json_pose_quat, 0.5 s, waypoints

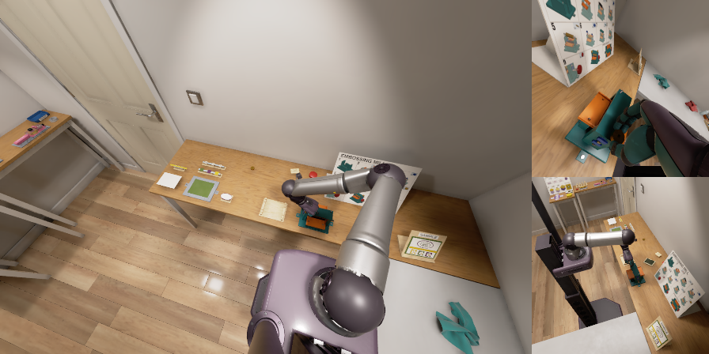R 439 71 935, 2 0 -100, 3 -100 0, 20, tips 17 29 124, 23 63 124, 6 65 125, -10 43 56, -22 42 51. Base. Camera 12 175 1823, 53 16 -83, 28 -96 0
{"arm": {"position": [0.439, 0.071, 0.935], "rotation": [0.001, -1.000, -0.015, -0.008], "gripper": 0.020, "thumb": [0.017, 0.029, 0.124], "index": [0.023, 0.063, 0.124], "middle": [0.006, 0.065, 0.125], "ring": [-0.010, 0.043, 0.056], "little": [-0.022, 0.042, 0.051]}, "base": [0.000, 0.000, 0.000]}

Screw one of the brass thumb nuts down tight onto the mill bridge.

{"arm": {"position": [0.438, 0.072, 0.936], "rotation": [0.000, -0.849, 0.529, -0.003], "gripper": 0.005, "thumb": [0.016, 0.036, 0.122], "index": [0.023, 0.061, 0.124], "middle": [0.006, 0.062, 0.124], "little": [-0.021, 0.041, 0.052]}}
